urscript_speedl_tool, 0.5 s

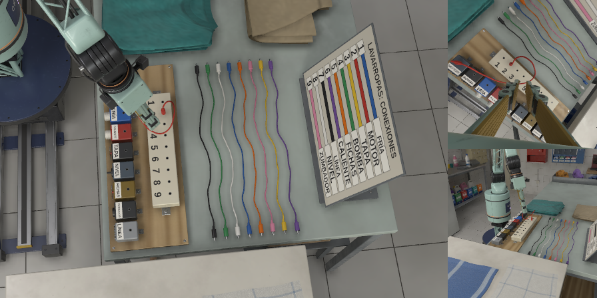R -144 1527 635, 24 97 -4, 64 -19 -75, 20. Base. Camera 1686, 4 94 34, 100 -4 0

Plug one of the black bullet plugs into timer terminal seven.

speedl(in_tool([-0.017, 0.135, 0.022, -0.06, -0.53, -0.50]), a=5)
rq_move(227)
set_base([0.000, 0.000, 0.000])
